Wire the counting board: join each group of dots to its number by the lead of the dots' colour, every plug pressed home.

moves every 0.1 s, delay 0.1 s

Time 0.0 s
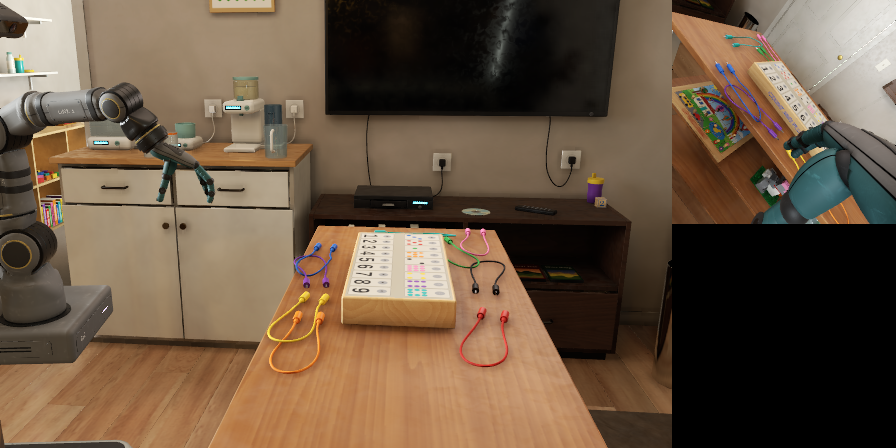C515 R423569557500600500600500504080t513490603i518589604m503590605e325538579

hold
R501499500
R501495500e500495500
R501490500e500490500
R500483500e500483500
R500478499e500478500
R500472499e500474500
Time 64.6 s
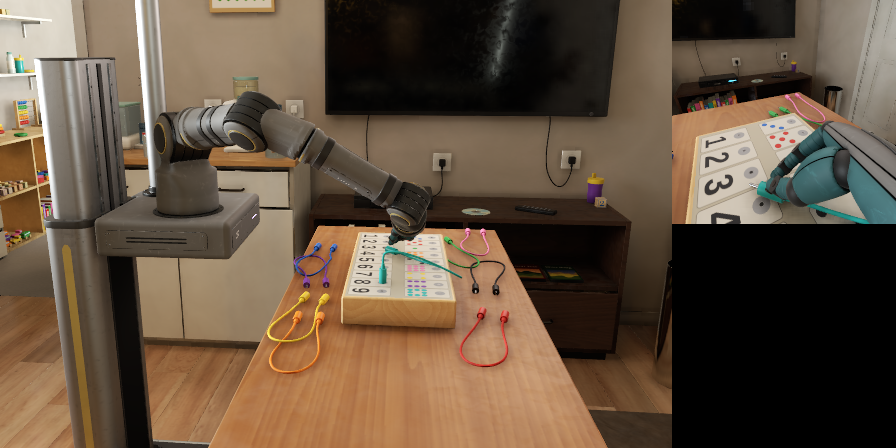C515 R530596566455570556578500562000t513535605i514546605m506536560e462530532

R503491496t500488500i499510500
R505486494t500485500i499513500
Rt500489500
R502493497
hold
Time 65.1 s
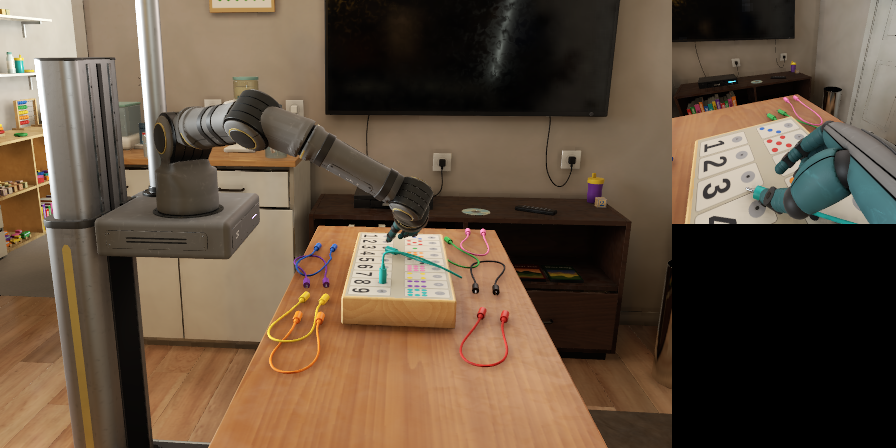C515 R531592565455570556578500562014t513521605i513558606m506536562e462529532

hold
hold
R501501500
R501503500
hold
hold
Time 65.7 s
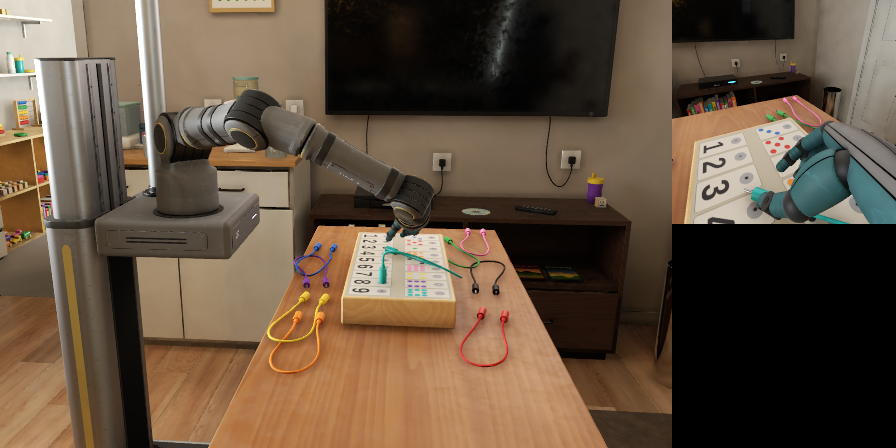C515 R531592565455570556578500562015t513519605i513559606m506536562e463529532

hold
hold
R499506502
R498512503
R497516504
R497517504
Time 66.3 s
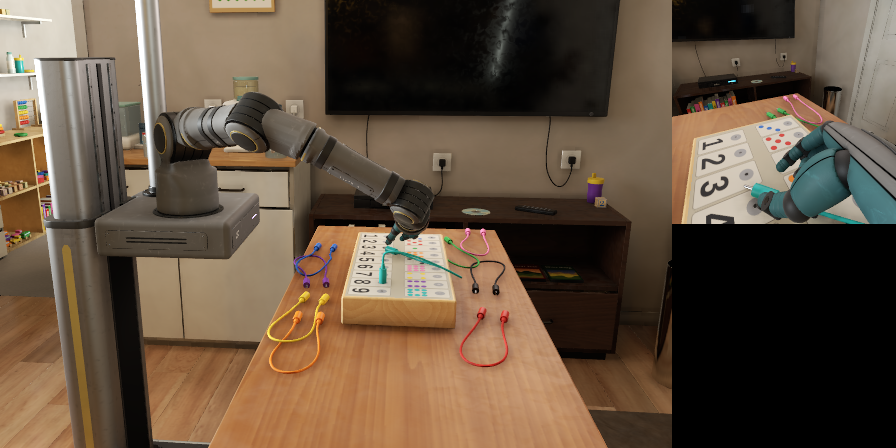C515 R531595565455570556578500562015t513519605i513559606m506536562e463530532

R498514504
R498512503
hold
hold
hold
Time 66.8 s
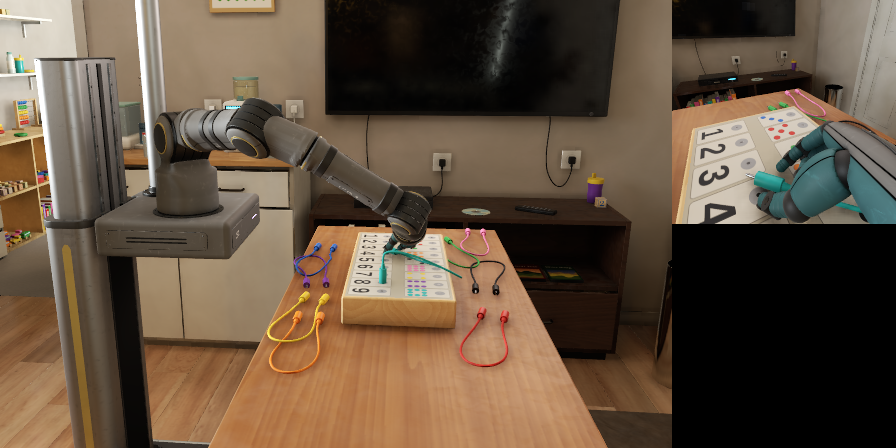C515 R530600567455570556578500562015t513519605i513559606m506536562e463532532

hold
Rt500504500i500496500
Rt500506500i500494500
Rt500506500i500494500
Rt500505500i500494500
Rt500505500i501494500
Rt500505500i501493500
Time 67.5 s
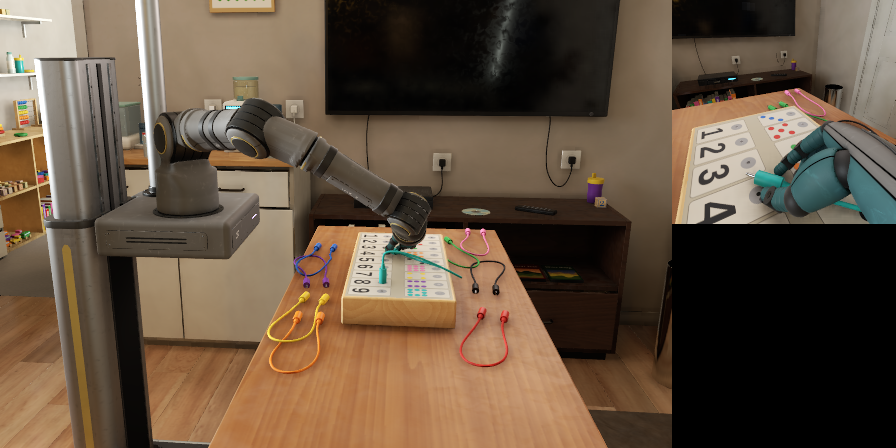C515 R530600566455570556578500562006t513526605i513553606m506536562e463533532

Rt500506500
Rt500507498i501492497
Rt501514495i502485494m500500498
Rt502520491i504480490m500500497
Ri504481492
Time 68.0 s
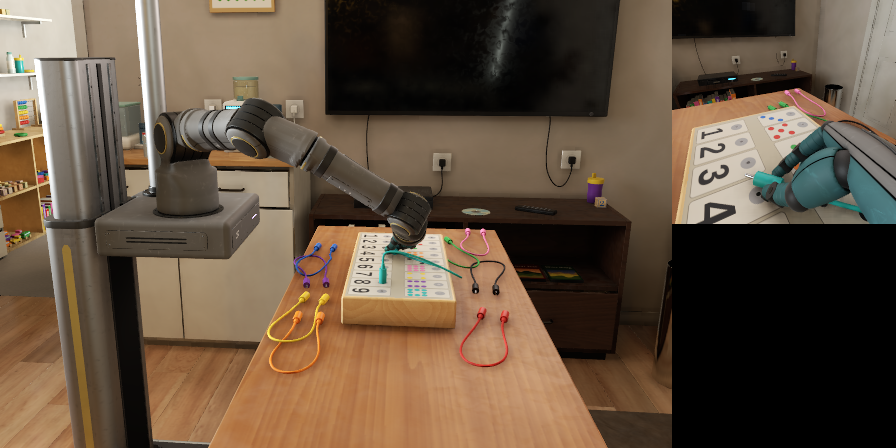C515 R530600566455570556578500562002t513528605i513549606m506536562e463533532

Rt502521492i504480492m500500497
Rm500500497
R500497500i504480491
R500494500i504479491m500500497
R500489500
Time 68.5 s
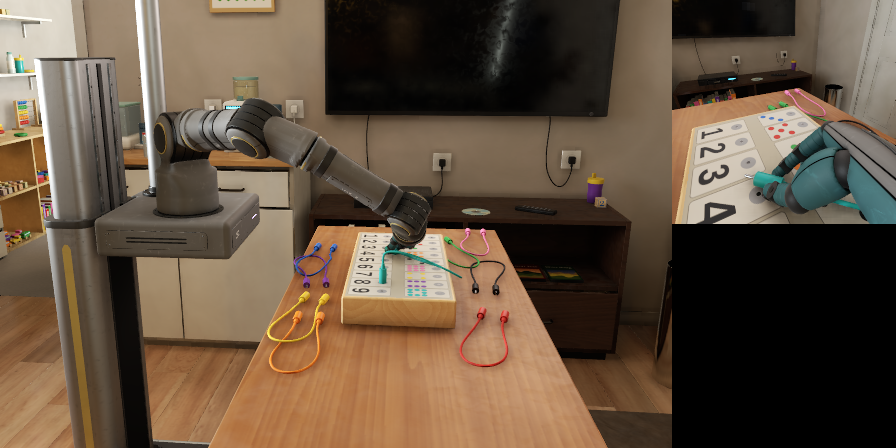C515 R530600566455570556578500562001t513529605i513548606m506536557e463533532

R500486500
R500487500i504480491m500500498
hold
hold
Rm500501499
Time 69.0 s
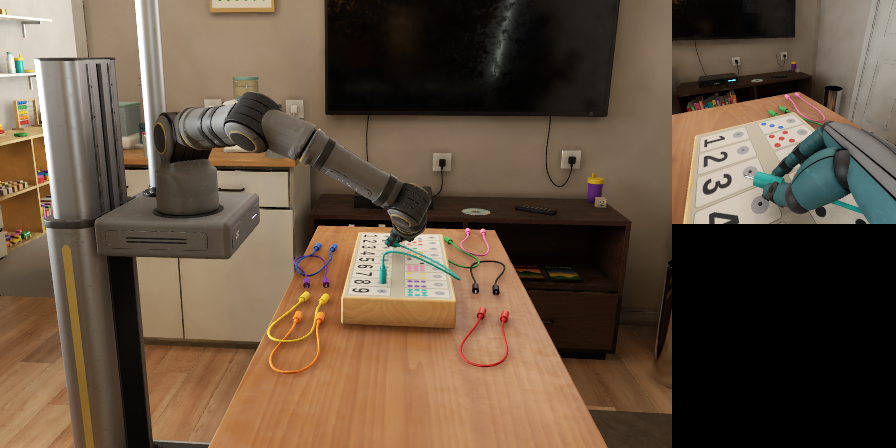C515 R530596566455570556578500562001t513529605i513548606m506537554e463530532

hold
hold
R501486495
R503473490498500499500t503519493i504481492
R504466485493500495500
R503468483488500490500i503482492
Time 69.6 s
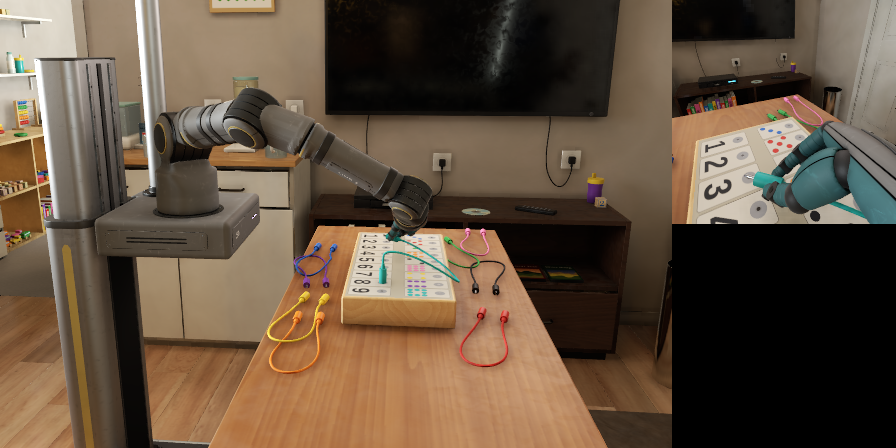C515 R530591565456571555578500562001t513529605i513548606m506538553e462528532

R503475483484501487500t502518493
R502480485482501486500
R502484485481501485500
R502486486480500485500t502510496i497492496m500500499
R502487486480500485500t503508497i497493497
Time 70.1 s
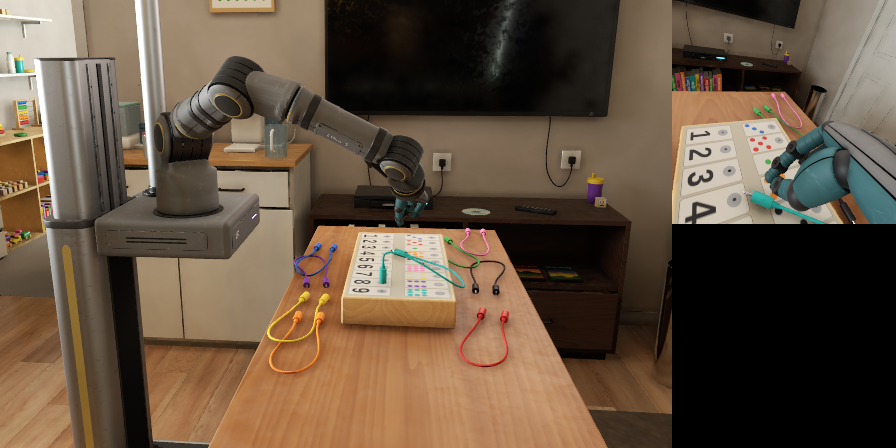C515 R532582557473589536579500561000t511539601i519539603m506538553e454512533

R502489488483500487500t502496503i495504502m500499509
R502492492t503497503i497503502
R501496496495500496500
hold
Rt504503499i501497499m500500499
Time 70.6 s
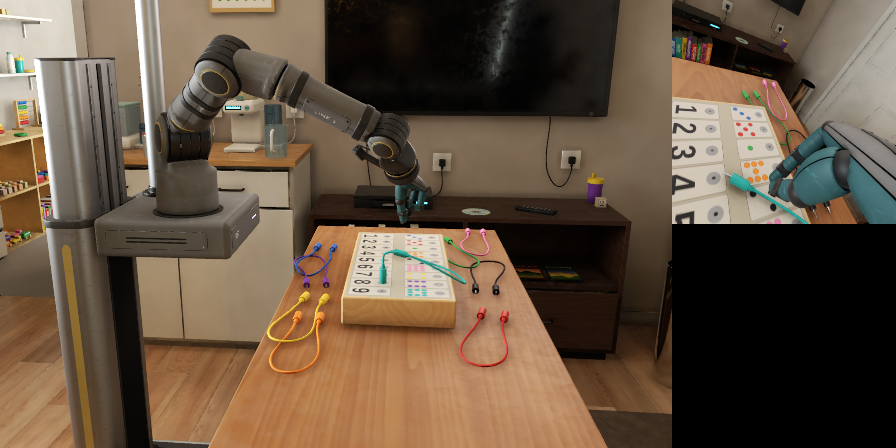C515 R533579554483596522579500561000t509534604i514543605m506536562e450506535

Rt504504499i501496499m500500498
R501501500501500501500t503503499i500497499
R503507501504499503500t503497500i499503500
R505513503508497506500t503489501i499512501m500500502
R508519504511496509500t503486500i499516500
R509522505513495511500t501488500i499513500
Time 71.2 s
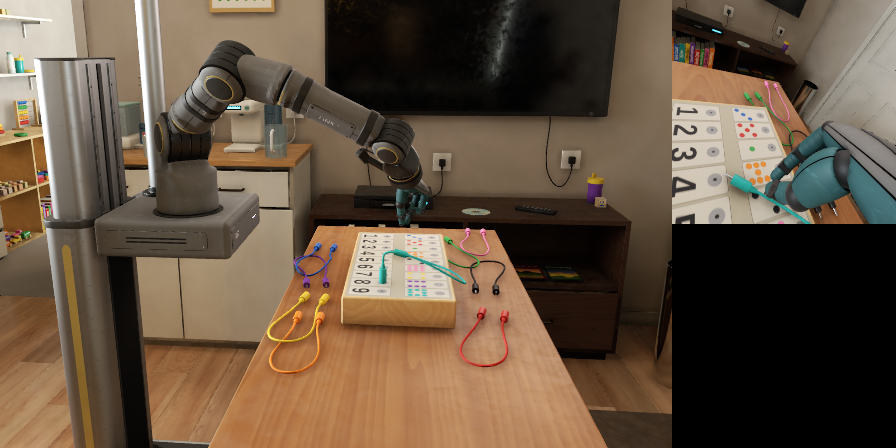C515 R534582554479594526578500563001t513529604i514549606m506536561e452508534

R509523505513495512500
R508523505513495511500
R507521504512496510500
R506518504510497509500
R505514503508497507500
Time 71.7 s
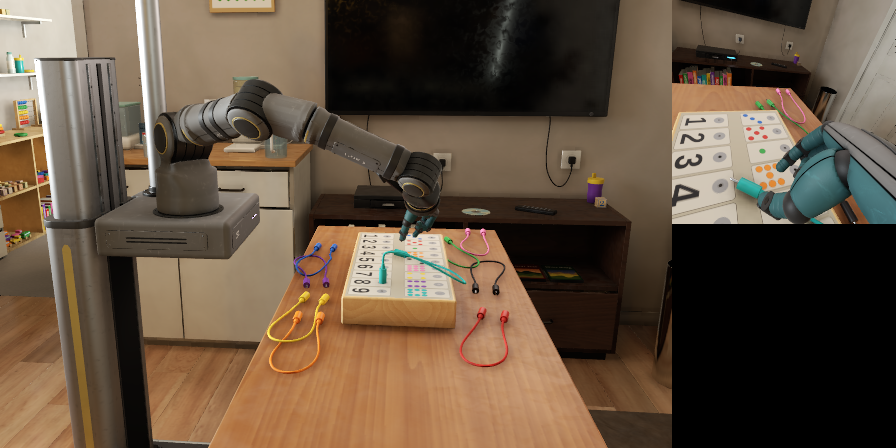C515 R537590557464584540574500568015t513520604i513559605m506536562e464525534

R504511503506498506500
hold
R501504501
hold
hold
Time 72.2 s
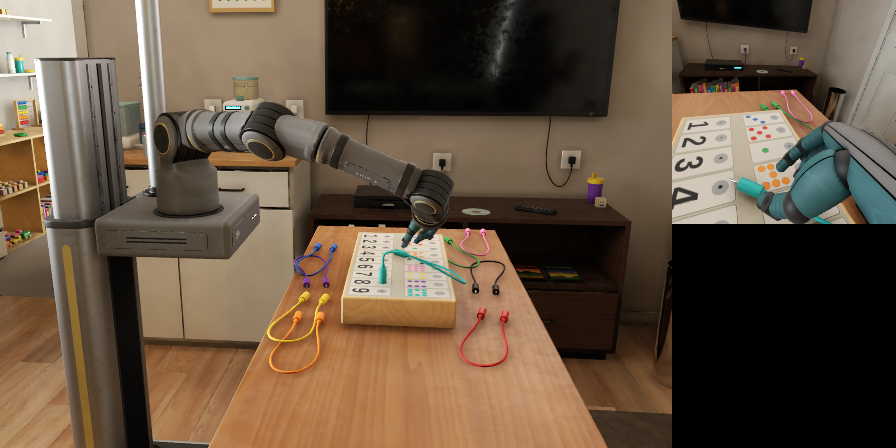C515 R538593558457579545572500569015t513520604i513559605m506536562e469534538

hold
R497505503
R494510506
R491514509
R491514509
R492512508
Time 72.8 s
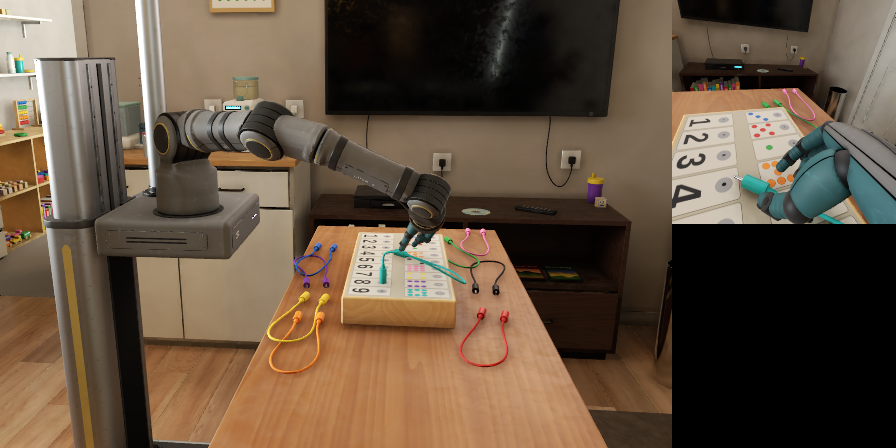C515 R537596559457579545572500569015t513520604i513559605m506536562e468534537

R494510506
hold
hold
hold
hold
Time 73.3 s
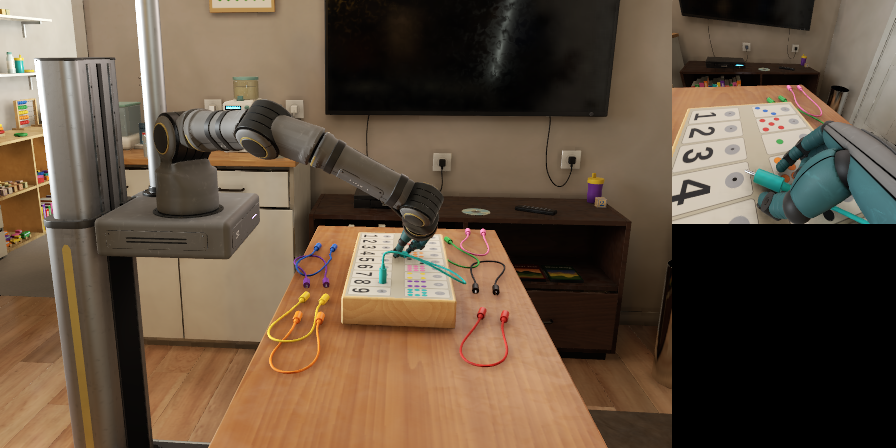C515 R534600562457579545572500569015t513520604i513559605m506536562e467533535

Rt500502500i500497500
Rt500504500i500495500
Rt500504500i500495500
Rt500504500i500494500
Rt499503500i500494500
Rt500503500i501494500
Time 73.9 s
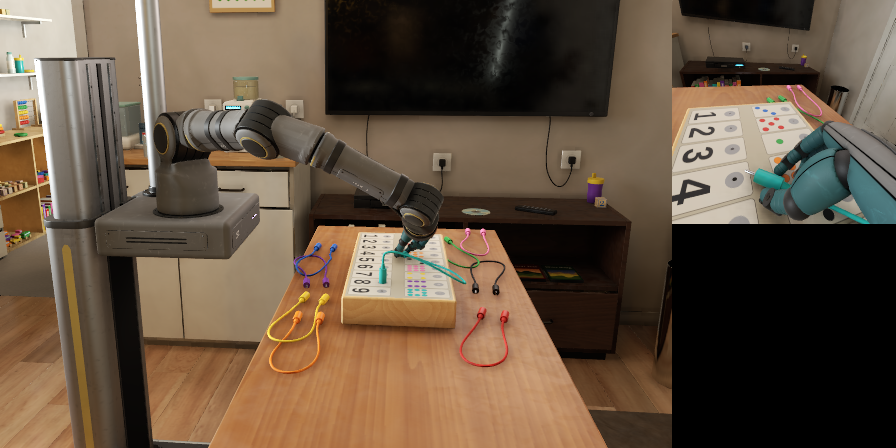C515 R534600561457579545572500569008t513524604i513552606m506536562e467533535

Rt500503500i501494500
Rt500504500i501494499
Rt500503499
Rt501511497i502488495m500500498
Rt502518494i503483492m500500497
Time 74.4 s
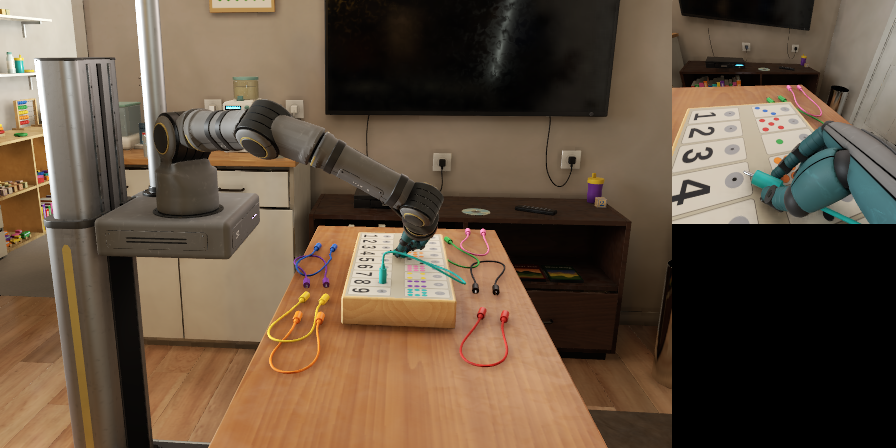C515 R534600561457579545572500569003t513526604i514547606m506537562e467533535

Rt502519493i503483492
Rt502520492i503483492m500500497
Rt502520493
Rt502519493i503482492m500500497
R500497500
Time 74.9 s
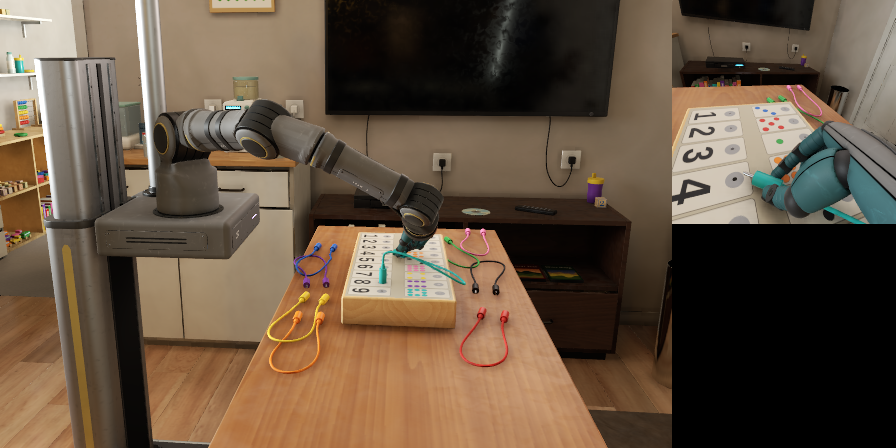C515 R534600561457579545572500569002t513527604i514546605m506537558e467533535

R500494500
R500489500t503519493m500500498
R500486500t503512496i501489495m500500498
R500488500500499500500t503507498i500493498m500500498
Rm500501498
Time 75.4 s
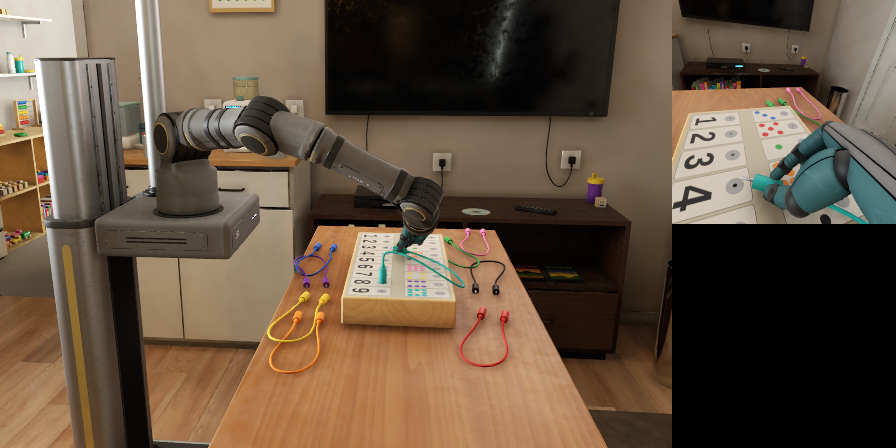C515 R534597561457579545572500569001t512528604i514546605m506537554e466532535

hold
Rt500505499i501494498
R499499500t500507498i501493497
Rt499500502i500501501m499499510
Rt499501501
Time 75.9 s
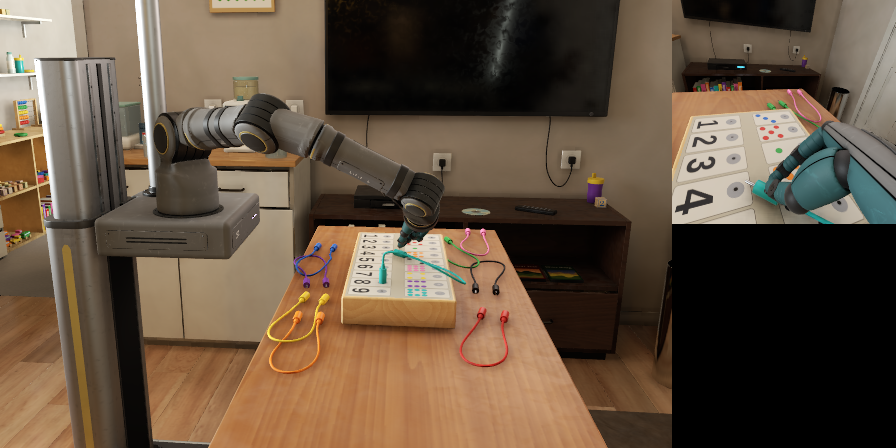C515 R534595561457579544572500570000t513532603i514541605m506537555e466531535

Rt499502501
R500498499t500497500i499507500
R502495498t500491500i498514500
R503491497t500488500i499515500
R504489497t500490500i499511500
